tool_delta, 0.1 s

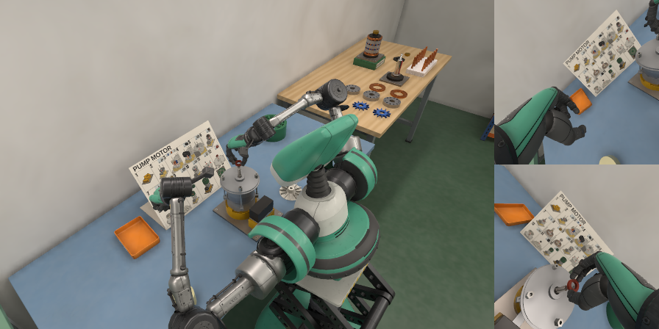R -58 776 892, 1 99 10, -86 -5 51, 20, tips 14 26 124, 24 61 125, 6 63 125, -10 42 59, -22 40 53. L -237 724 609, 1 100 0, 63 -1 -78, 14, tips 15 -27 124, 15 -68 126, 6 -44 74, -10 -40 66, -21 -40 59. Base. Camera 1056, -2 66 75, 100 3 0

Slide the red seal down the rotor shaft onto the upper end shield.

R503498512501501500485t501505499i500497499m500496499r500500500l501500501 L501499500500500500501t500500500i500500500m500500499r500500500l500500500 B500500500
